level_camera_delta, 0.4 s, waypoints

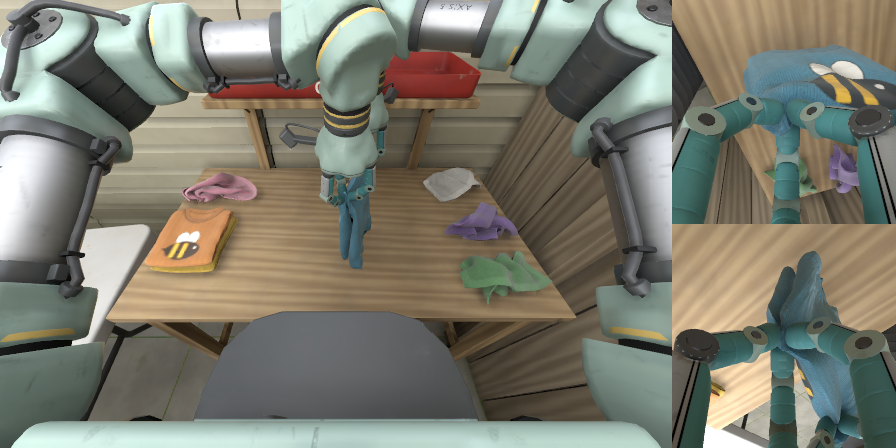R 49 282 435, -1 100 6, 29 6 -96, 3, tips 0 -10 143, 9 4 142, -8 3 142. L 16 282 321, 1 99 15, -29 -14 95, 3, tips 0 10 143, 8 -4 142, -10 -2 143. Base. Head 0 48. Camera 539, 0 75 67, 100 0 0

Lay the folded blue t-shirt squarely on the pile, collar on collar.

R496498496500506501523t500524483i470483473m531484472 L490498500500506501524t500476483i469516472m533515471 B500500500
